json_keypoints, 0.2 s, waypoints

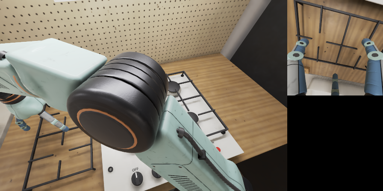R 366 467 939, 5 -1 -100, -95 31 -5, 142, tips 0 -82 147, 71 41 146, -71 41 146. Base. Head -17 53. Camera 65 188 1350, 58 -18 -79, -30 -96 0
{"arm": {"points": [360.1, 468.3, 1059.1, 443.1, 441.9, 943.4, 289.2, 492.1, 935.1], "thumb": [0.0, -81.9, 146.7], "index": [71.0, 41.3, 146.3], "middle": [-70.7, 41.0, 146.3]}, "base": [0.0, 0.0, 0.000], "head": [-0.300, 0.918]}

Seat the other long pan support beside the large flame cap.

{"arm": {"points": [363.0, 503.7, 1034.1, 450.7, 495.7, 919.1, 289.7, 511.4, 909.5], "thumb": [0.0, -82.0, 147.4], "index": [71.1, 41.4, 146.2], "middle": [-70.7, 41.0, 146.2]}}
